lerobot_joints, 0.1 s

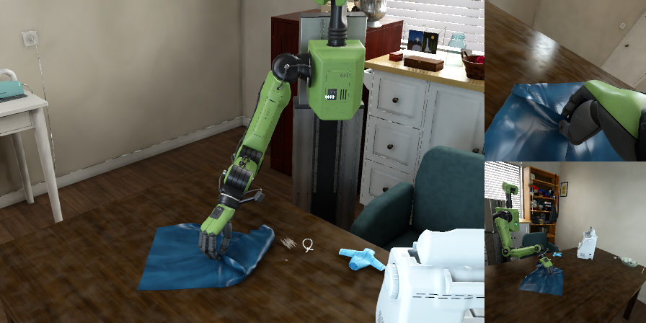R joints 23 22 88 -74 42, 608 -365 18, 15 4 -99, 74 -67 8, 0, tips 17 45 119, 21 59 123, 4 59 122, -12 61 122. Torso joints 592. Camera 1775 -226 857, -90 -5 -42, -5 100 -2
{"j1.pos": 22.6, "j2.pos": 22.4, "j3.pos": 88.0, "j4.pos": -74.5, "j5.pos": 42.5, "grip.pos": 0, "thumb_x.pos": 17.1, "thumb_y.pos": 45.0, "thumb_z.pos": 118.9, "index_x.pos": 20.6, "index_y.pos": 59.1, "index_z.pos": 123.2, "middle_x.pos": 4.5, "middle_y.pos": 59.1, "middle_z.pos": 122.4, "ring_x.pos": -12.1, "ring_y.pos": 61.0, "ring_z.pos": 121.8, "t1.pos": 591.6}

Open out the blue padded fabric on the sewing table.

{"j1.pos": 22.3, "j2.pos": 22.3, "j3.pos": 88.6, "j4.pos": -74.9, "j5.pos": 42.6, "grip.pos": 0, "thumb_x.pos": 17.1, "thumb_y.pos": 53.3, "thumb_z.pos": 116.4, "index_x.pos": 20.6, "index_y.pos": 49.1, "index_z.pos": 120.2, "middle_x.pos": 4.5, "middle_y.pos": 56.2, "middle_z.pos": 122.5, "ring_x.pos": -12.1, "ring_y.pos": 58.1, "ring_z.pos": 121.7, "t1.pos": 591.6}
